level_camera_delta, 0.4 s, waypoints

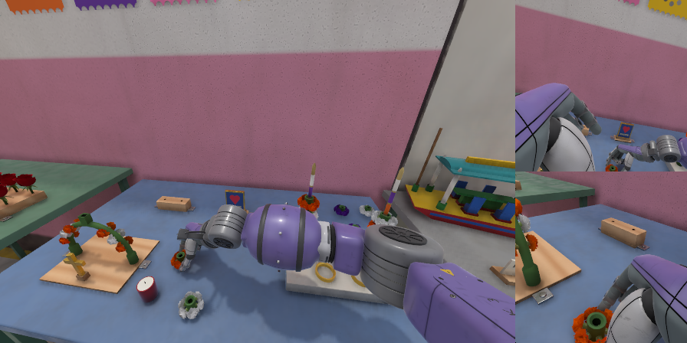R -203 424 348, -47 86 -17, -38 -2 92, 28, tips 15 16 124, 15 74 125, 7 44 72, -10 40 63. L -386 88 61, 74 62 25, 15 21 -97, 42, tips 15 -8 124, 15 -86 125, 7 -44 74, -10 -41 66. Base. Head -6 26. Camera 448, 0 43 90, 100 0 0

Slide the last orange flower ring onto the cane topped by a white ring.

R540440490500500499485t501508499i501493499m500500496r500500496 L499501500500500500501t500500500i500500500m500500499r500500499 B500500500 E505504
